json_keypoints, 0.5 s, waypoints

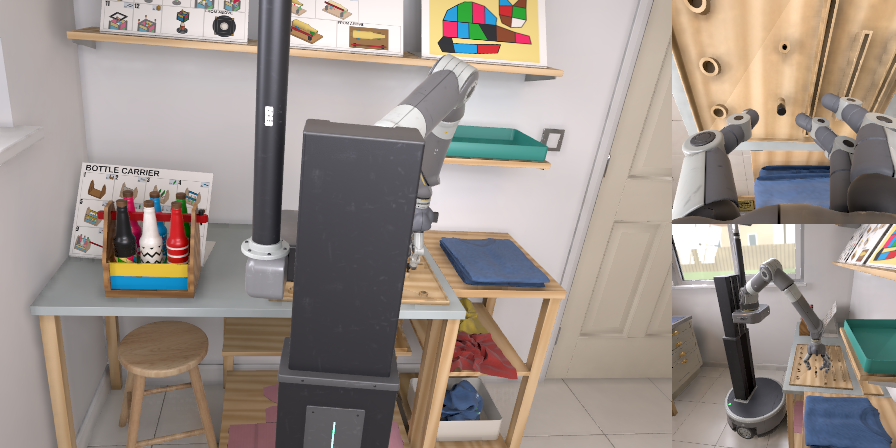R 593 -232 84, 4 2 -100, 99 13 5, 50, tips 0 -47 178, 30 57 178, 0 26 178, -30 57 178. Base. Camera -971 51 814, 92 -2 -38, 1 -100 9
{"arm": {"points": [587.9, -234.1, 203.6, 558.4, -236.1, 82.1, 627.9, -227.1, 85.3], "thumb": [0.0, -47.3, 177.9], "index": [30.3, 57.2, 178.1], "middle": [0.0, 26.1, 178.2], "ring": [-30.3, 57.2, 178.0]}, "base": [0.0, 0.0, 0.000]}

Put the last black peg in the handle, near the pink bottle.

{"arm": {"points": [585.6, -231.7, 174.8, 557.8, -234.7, 52.9, 627.0, -225.8, 57.0], "thumb": [0.0, -47.6, 177.9], "index": [30.3, 57.0, 178.1], "middle": [0.0, 25.8, 178.0], "ring": [-30.3, 57.0, 178.0]}}
